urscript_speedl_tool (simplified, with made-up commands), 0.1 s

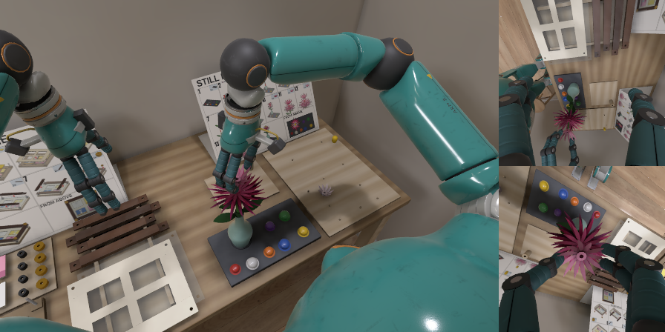R -24 452 381, -7 100 -3, -52 -6 -86, 50, tips 0 -33 146, 12 34 147, -12 33 147. L -265 406 345, 18 98 6, -32 1 95, 126, tips 0 75 145, 12 -74 147, -12 -74 147. Base. Camera 750, -1 75 66, 100 1 0

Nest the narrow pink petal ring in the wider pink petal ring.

right: speedl(in_tool([0.000, -0.001, 0.017, 0.00, 0.00, 0.00]), a=5)
right: rq_move(162)
right: set_thumb([0.000, 0.000, 0.000])
right: set_index([0.000, 0.000, 0.000])
right: set_middle([0.000, 0.000, 0.000])
left: speedl(in_tool([0.000, 0.000, 0.000, 0.00, 0.00, 0.00]), a=5)
left: rq_move(0)
left: set_thumb([0.000, 0.000, 0.000])
left: set_index([0.000, 0.000, 0.000])
left: set_middle([0.000, 0.000, 0.000])
set_base([0.000, 0.000, 0.00])
